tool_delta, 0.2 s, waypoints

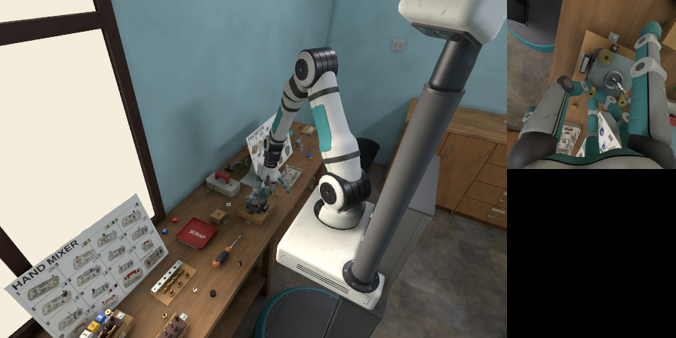R 69 838 934, -10 99 -10, -45 4 89, 11, tips 0 -14 145, 99 -32 141, 7 10 146, -5 12 145, -104 -34 137. Base. Camera 958, 1 60 80, 100 -2 0

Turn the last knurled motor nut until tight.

R498499498498501517507t500532473i502500499m482475477r512474479l506502504 B500500500
